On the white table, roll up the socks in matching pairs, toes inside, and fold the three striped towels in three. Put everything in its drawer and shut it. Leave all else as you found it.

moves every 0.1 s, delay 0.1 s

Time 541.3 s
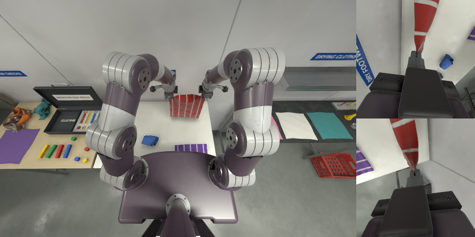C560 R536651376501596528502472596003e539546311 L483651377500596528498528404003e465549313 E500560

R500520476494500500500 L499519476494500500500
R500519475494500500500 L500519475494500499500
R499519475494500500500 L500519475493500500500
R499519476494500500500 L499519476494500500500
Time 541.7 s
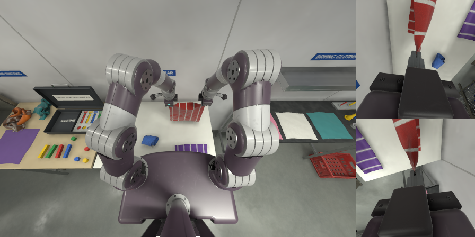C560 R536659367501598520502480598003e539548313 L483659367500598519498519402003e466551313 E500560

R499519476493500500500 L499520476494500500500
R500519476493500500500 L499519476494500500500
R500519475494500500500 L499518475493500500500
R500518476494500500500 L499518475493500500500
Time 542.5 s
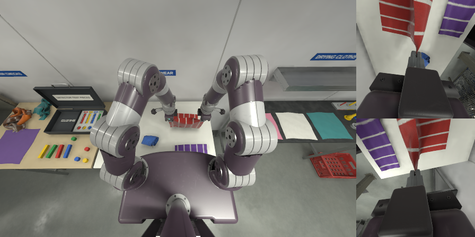C560 R536677346500600503502497600003e538554318 L482677346500600503498503400003e470556317 E500560

R500517476496500500500e499504508 L499517476495500500500e505510504
R499516476496500500500e498509510 L499516477496500499500e503505503
R499517475495500500500 L499517475496500499500e506510504
R499516475496500500500 L499516475496500500500
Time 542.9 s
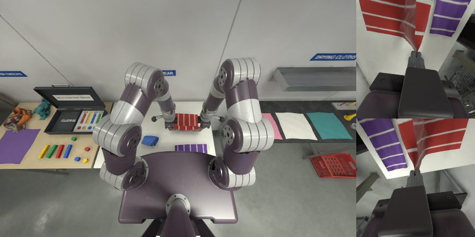C560 R536684337500600497502503600003e537559322 L482684338500600497498497400003e473561318 E500560

R500516475496500500500 L499516475496500500500
R500515475496500500500 L500515475496500500500
R500515475496500500500 L500515475496500500500
R500515475496500500500 L499515475495500500500
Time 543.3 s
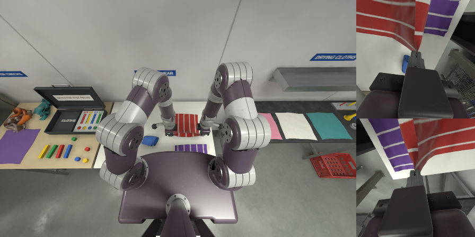C560 R536691327500600491502509600003e536564325 L482691328499600492498492400003e476566319 E500560

R500515475496500500500 L499514476495500500500
R499513477496500500500 L499513477496500499500
R499508485 L500508485
L499502494
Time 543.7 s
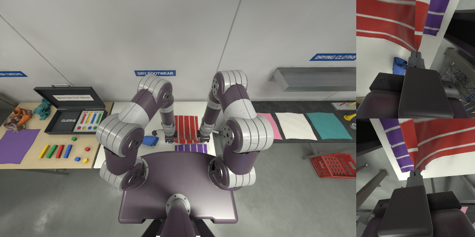C560 R536697318500599486502514599003e535570323 L482697319500599487498487401003e477571318 E500560

hold
hold
L500499499
hold
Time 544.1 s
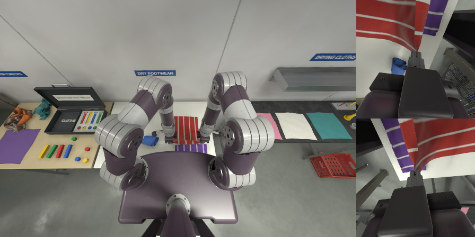C560 R536697318500599486502514599003e536570323 L482697319500599486498486401003e477571318 E500560

R499505500 L499505500
R498515504 L497516504
R497521509 L496522509
R497521513 L496521512
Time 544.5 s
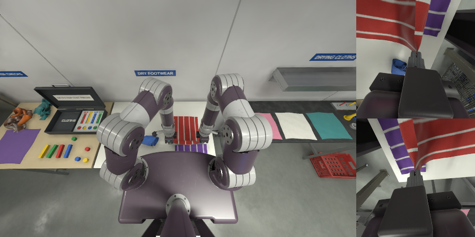C560 R535702321500599486502514599003e535576326 L481702322500599486498486401003e477577322 E500560

R498516516500500500500e500517517 L498516516500500500500e499511505
R499510519499500500500 L499511519499500500500
R500507521498500500500 L500508521498500500500
R500508524498500500500 L500507524498500500500
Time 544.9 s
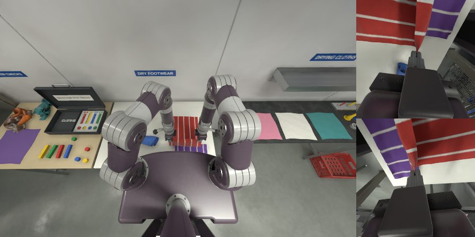C560 R535708328500599484502516599003e535582334 L480708329500599484498484401003e475584326 E500560

R500509526497500500500 L500509525497500501500
R500511525496500500500 L499511525496500501500
R500513523495500500500 L499513524495500500500
R500514522495500500500 L500515522495500500500
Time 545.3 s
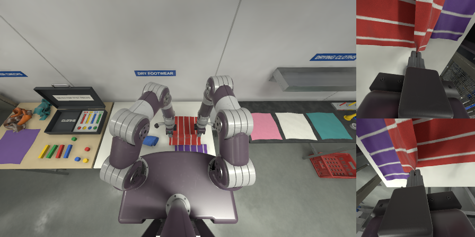C560 R535713339500597478502522597003e536589338 L480713340499597477498477403003e473591332 E500560

R500515520495500500500 L500515519495500500500
R500514517495500501500 L500514517495499500500
R500513514495500501500 L500513514495499500500e498523516
R500513512495500500500e502514504 L500513512495500500500e499522515
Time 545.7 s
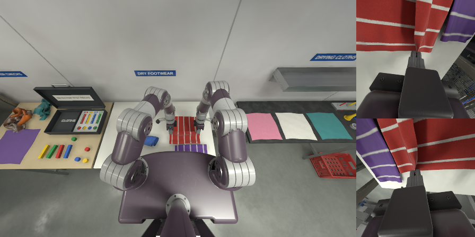C560 R535719347499595470502530595003e537599342 L481719348499595469499469405003e472602337 E500560

R500510508496500500500 L500510508496500500500
R499505503 L499505503
hold
hold
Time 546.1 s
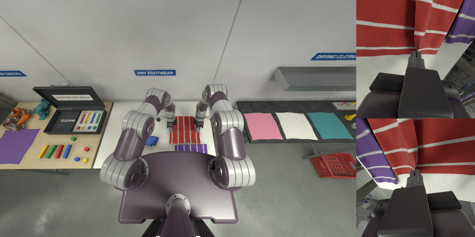C560 R535721349499594466502534594003e537602343 L481721350499594466499466406003e472606339 E500560

hold
hold
R500500495501500500500 L500500496502500500500
R500501491503500500500 L500501492504500500500
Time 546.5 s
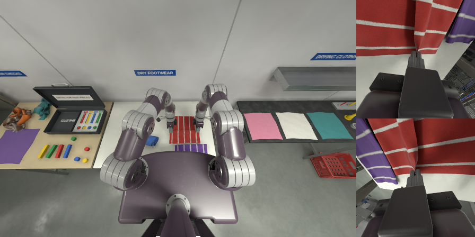C560 R535721348499594467502533594003e537602343 L481721349499594467499467406003e472605339 E500560

R500500491505500499500 L500500491505500500500
R500499494505500499520 L500499493504500500520
R500499498504500500500 L500498498504500499500
R499498503503500500528 L500498502503500499540
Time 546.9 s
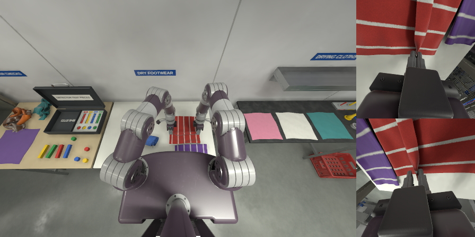C560 R535722347500596473502527596023e536599342 L481722347500596473498473404023e473602338 E500560

R500497506502500500500 L500498506502500500500
R500495508502500500500 L500495509503500500497
R500488511504500500500 L500488512504500500500
R500481514507500500495 L500481514506500500500
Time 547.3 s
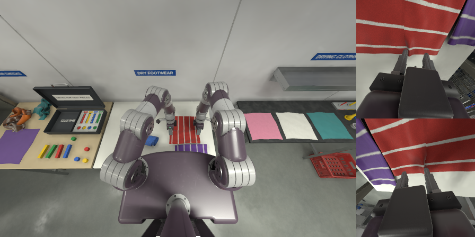C560 R535719350500597477502523597045e536597342 L481719351500597477498477403042e472600338 E500560

R500478517508500500500 L500479517507500500500
R499480520507500500500 L500481519507500500497
R499488523506500500500 L500488523507500500500
R499496526506500500500 L499495525506500500500
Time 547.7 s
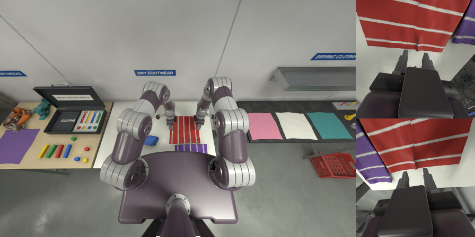C560 R535712359500599487502513599040e537590341 L481712360500599487499487401039e472593338 E500560

R499500528505500500500 L499500527505500500500
R499501530505500500497 L500501530506500500500
R499501532506500500500 L500502533506500500500
R499502531506500500500 L500503531506500500497
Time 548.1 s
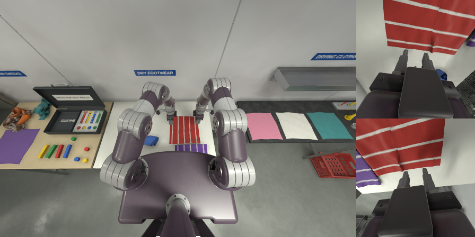C560 R535713372500600494502506600037e537594342 L481713372500600495498495400039e470597339 E500560

R499501520 L500502520504500500497
R499500507502500500500
hold
hold
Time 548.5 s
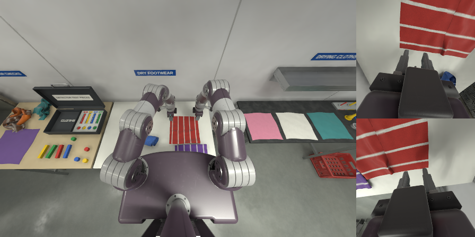C560 R535713377500600498502502600037e537596342 L481713378500600498498498400036e470600340 E500560

hold
L499499499
hold
hold
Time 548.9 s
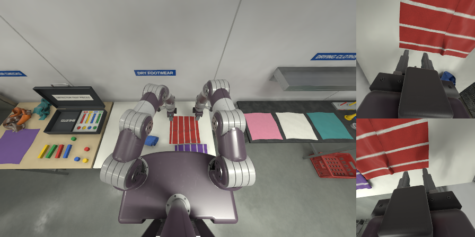C560 R535713377500600498502502600037e537596342 L481713378500600498498498400036e470599340 E500560

L500499499
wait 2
R501510510 L499510513
R503521520499500500497 L498521527499500500497
R503524521 L498525527
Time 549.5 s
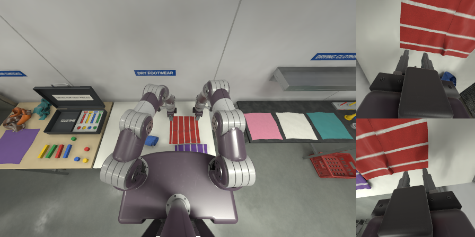C560 R535716380500600498502502600037e538603344 L481716382500600498498498400036e469608342 E500560

R502521515 L499522519500500500500
R500517507500500500500 L499517508
R500514500 L499513500
R499512498 L499510498
